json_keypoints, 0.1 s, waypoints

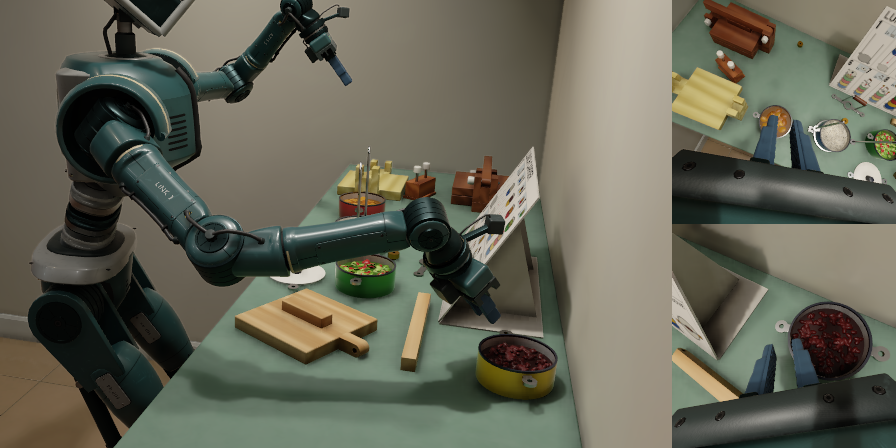R 658 -402 97, 56 29 -77, 45 -89 -1, 21. L 474 351 348, 60 -5 -80, -7 -100 1, 17. Base. Camera 348 -1437 590, 6 94 -32, 100 -5 4
{"right": {"points": [590.1, -436.1, 189.5, 648.3, -383.0, 96.7, 666.9, -420.1, 96.4]}, "left": {"points": [402.3, 356.1, 443.8, 472.7, 332.2, 347.8, 475.3, 368.8, 347.6]}, "base": [0.0, 0.0, 0.000]}

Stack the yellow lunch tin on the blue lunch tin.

{"right": {"points": [593.9, -435.9, 183.6, 652.4, -383.2, 90.6, 670.9, -420.3, 90.5]}, "left": {"points": [403.6, 374.9, 452.0, 475.1, 356.2, 355.7, 475.3, 392.8, 355.7]}, "base": [-0.4, 0.3, 0.000]}
